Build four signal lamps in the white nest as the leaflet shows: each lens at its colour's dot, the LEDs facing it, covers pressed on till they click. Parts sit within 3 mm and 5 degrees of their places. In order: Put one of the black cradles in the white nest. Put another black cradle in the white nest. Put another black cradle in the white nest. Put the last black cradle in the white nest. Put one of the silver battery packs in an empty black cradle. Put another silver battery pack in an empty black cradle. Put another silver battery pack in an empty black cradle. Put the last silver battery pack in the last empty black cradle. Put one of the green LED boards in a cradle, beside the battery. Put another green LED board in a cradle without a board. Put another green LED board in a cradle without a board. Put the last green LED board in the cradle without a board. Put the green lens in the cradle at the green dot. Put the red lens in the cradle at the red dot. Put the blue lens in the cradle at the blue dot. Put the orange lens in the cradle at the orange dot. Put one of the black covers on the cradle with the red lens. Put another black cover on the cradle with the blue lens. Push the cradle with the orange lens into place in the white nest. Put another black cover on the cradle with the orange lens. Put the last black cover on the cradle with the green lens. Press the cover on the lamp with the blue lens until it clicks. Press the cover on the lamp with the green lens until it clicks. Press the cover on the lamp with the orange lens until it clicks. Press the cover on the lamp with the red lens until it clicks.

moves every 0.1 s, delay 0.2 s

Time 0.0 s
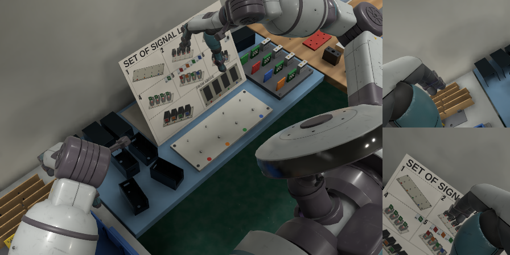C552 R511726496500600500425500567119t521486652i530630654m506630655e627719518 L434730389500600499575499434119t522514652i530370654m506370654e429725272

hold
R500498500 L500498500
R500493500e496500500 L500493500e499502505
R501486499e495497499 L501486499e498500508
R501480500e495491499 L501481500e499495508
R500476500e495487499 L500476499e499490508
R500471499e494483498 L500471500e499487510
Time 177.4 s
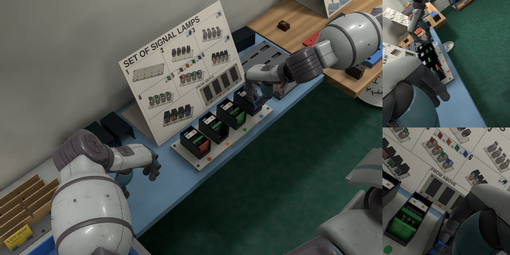C552 R555774496498600503429496571005t521542653i529568654m506567654e677711531 L468753403500600500428500430062t521484653i530401655m505401655e484687285

R500496502t500499500i500508500m500510501
R502485505t500497500i500512501m500514502e504489502
R510478512t500498501i500510501m500513502e515482502
R521478523499501500500i501502501m500502501e533480500
R531486532499501499500i501498500m500496500e545482496
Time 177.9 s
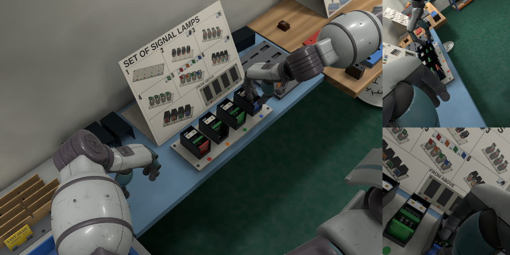C552 R555771497498600503429496571018t521539653i529577654m506578654e677709531 L467753403500600500428500430062t521484653i530401655m505401655e484687285

R535493537499500499500i500497500e550483492
R535500537498500499500e548486489
R532505535i500499500e544489488
R526510529499501499500e534492490
R518514520
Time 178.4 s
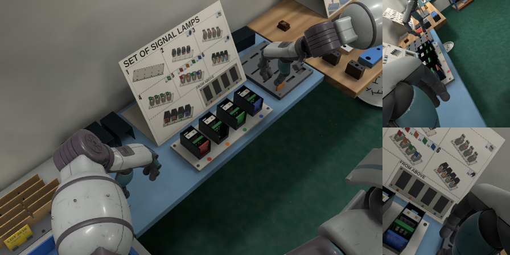C552 R572765515499600501430499572019t521538654i530578655m506578655e704699527 L468753403500600500428500430062t521484653i530401655m505401655e484687285

R509514510
R504508504
hold
hold
hold
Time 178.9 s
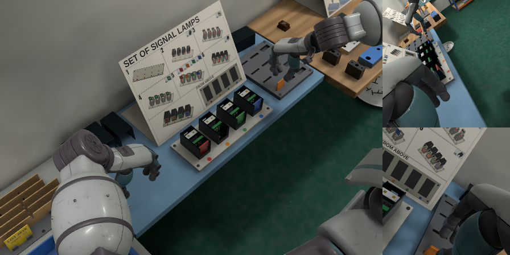C552 R579770522500600500431500572019t521538654i530578655m506578655e710698525 L468753403500600500428500430062t521484653i530401655m505401655e484687285

R499509499
R499517498
R499520498
R500516500
R500510500
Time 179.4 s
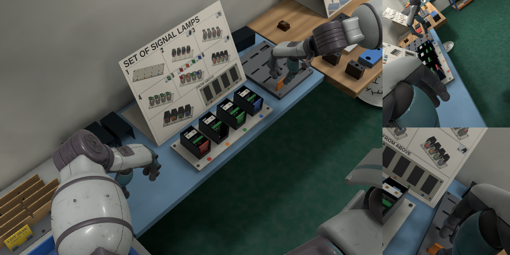C552 R579775522500600500430500572019t521538654i530578655m506578655e709700525 L468753403500600500428500430062t521484653i530401655m505401655e484687285

hold
R500500500
Rt500503500i500498500m500498500
Rt500507500i500495500m500494500
Ri500495500
Rt500506500i500495500m500494500
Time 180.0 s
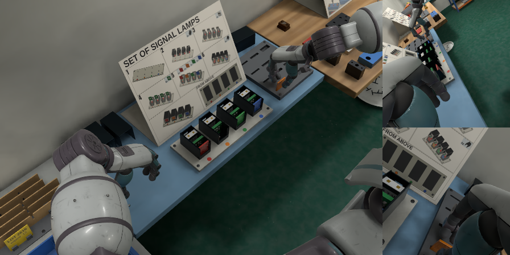C552 R579778522500600500431500572018t521539654i530577655m506578655e709702525 L468753403500600500428500430062t521484653i530401655m505401655e484687285

Rt500506500i500495500m500494500
Rt500506500i500494500m500494500
R500498500t500501499i500494499m500497499
R500488500t500507497i500497498
R500475500t501513495i500495497m500497497
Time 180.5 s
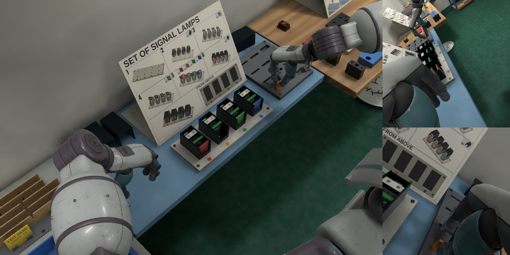C552 R579778522500600500431500572002t521547654i530570655m506569656e709702525 L468753403500600500428500430062t521484653i530401655m505401655e484687285

R499462499t502518494i499493497m500496497e501486501
R496457495t502515495m500495498e495485503
R484464483501500498500i499491497e479491510
R472478471501500497500
R464489465502500497500
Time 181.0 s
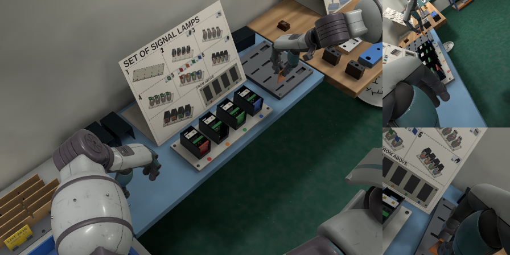C552 R578764521500600501431499572000t522549653i529570654m506569654e709697525 L468753403500600500428500430062t521484653i530401655m505401655e484686285

R463495464503500497500
R464499463503500497500e437507511
R464500462502500497500
R464500462502500497500
R464500463503500497500e433507500
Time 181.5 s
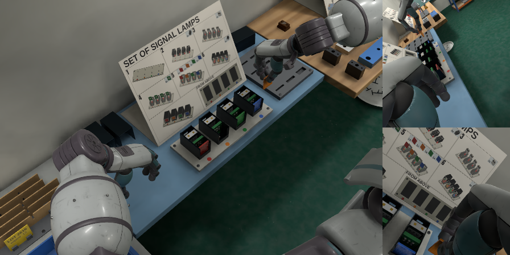C552 R561757504504600504431500572000t521549653i529569654m506569655e682700532 L467753403500600500428500430062t521484653i530401655m505401655e484687285

R464500463503499497500e434504496
R464500463503499497500e435504492
R465500463502500497500e436505488
R465501463502500497500e438505485
R466502465502500498500e442504482
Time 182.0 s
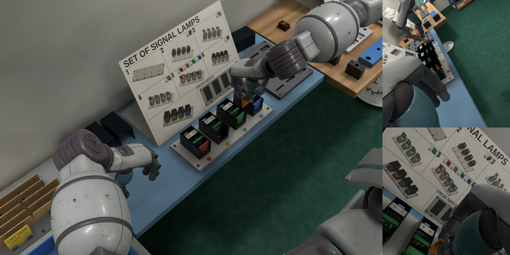C552 R542757484509599509430500572000t521549653i529569654m506569655e647703531 L467753403500600500428500430062t521484653i530401655m505401655e484686285

R469504468502500498500e449503482
R477507475502500498500
R485508483502499499500
R493505493
hold
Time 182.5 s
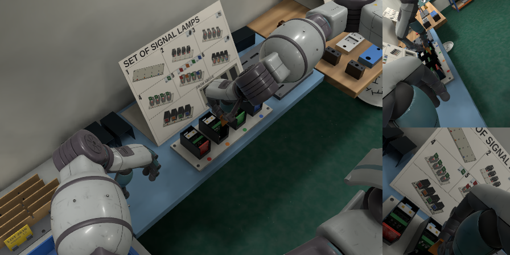C552 R525759467514598512431501572000t521549653i529569654m506569655e618705523 L467753403500600500428500430062t521484653i530401655m505401655e484687285

R500500500
Rt501514496
hold
hold
hold
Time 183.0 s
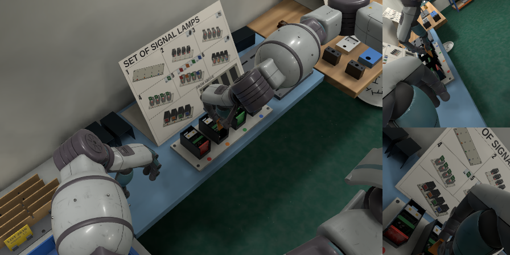C552 R524760465514598513430501572000t521549653i529569654m506569655e615706521 L468753403500600500428500430062t521484653i530401655m505401655e484687285

R501502500501498501500
R501504500502497501500
R501504499503496501500
R500504499502497501500
R500505500
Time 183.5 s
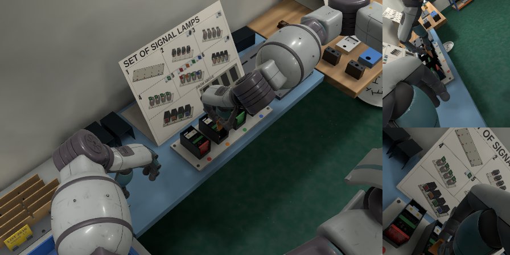C552 R524761465513598515429499570000t521549654i529570655m506569655e616707521 L468753403500600500428500430062t521484653i530401655m505401655e484687285

R500505500
R499504499
R498503499500500501500
R499503499
R501503501499500502500
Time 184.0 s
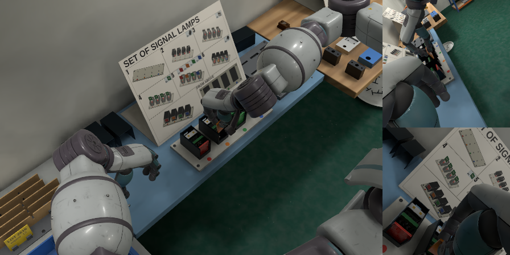C552 R523764465512598517427497568000t521549653i529570655m506569655e616708521 L468753403500600500428500430062t521484653i530401655m505401655e484687285

R503503502497500503500
R504502504495500505500
R504502504493500507500e524505508
R505504504493500507500
R505505504494500506500
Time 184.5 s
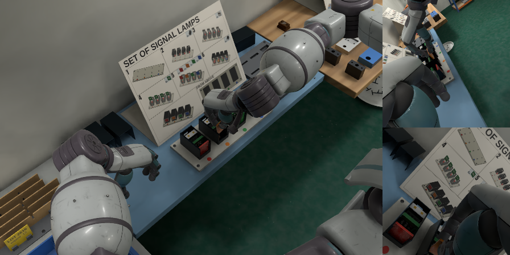C552 R524765466507599513427496568000t521549653i529570655m506569655e621710522 L467753403500600500428500430062t521484653i530401655m505401655e484687285

R503505503496500505500
R501505502
R500506500499500501500
R499506500
R499505500
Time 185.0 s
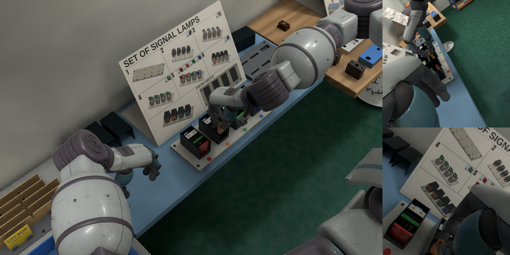C552 R525767467498600504427495568000t521549653i529570655m506569655e630713525 L468753403500600500428500430062t521484653i530401655m505401655e484686285

R500505500
R500505500
R500506500
R500506500
R500506500
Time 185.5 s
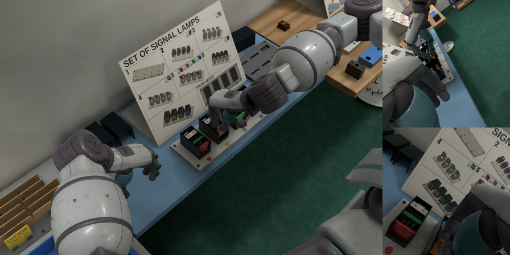C552 R525770467497600504427495569000t521549653i529570655m506569655e631715525 L468753403500600500428500430062t521484653i530401655m505401655e484686285

R500505500
R500505500e499499500
R500505500
hold
R500500500
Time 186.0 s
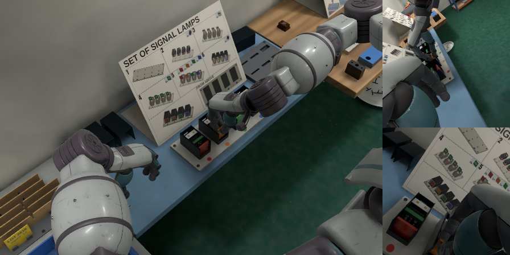C552 R525773467497600504427495569000t521549654i529570654m506569655e631716524 L468753403500600500428500430062t521484653i530401655m505401655e484687285

hold
hold
Rt500513495m500494497
hold
hold
